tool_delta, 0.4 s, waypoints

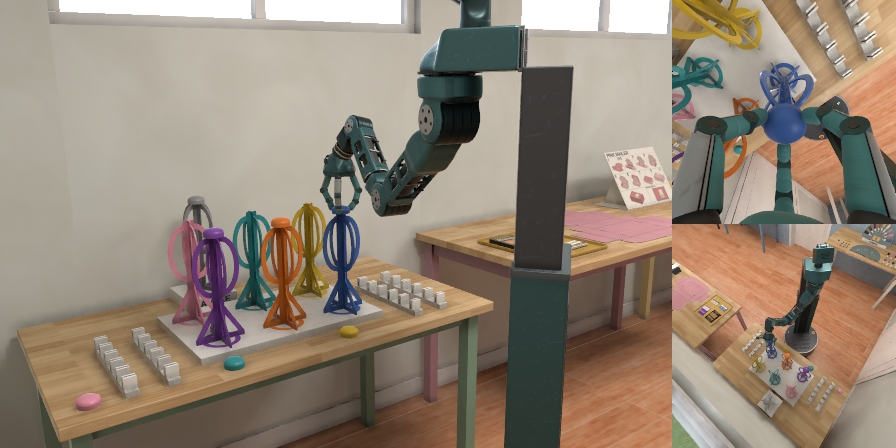R 4 359 1805, 0 100 0, 80 0 -60, 47, tips 0 -31 152, 28 16 152, -28 16 152. Base. Camera 1416, -1 22 98, 100 2 0

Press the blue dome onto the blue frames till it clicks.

R500500508500500500486t500515495i480490492m521488491 B500500500
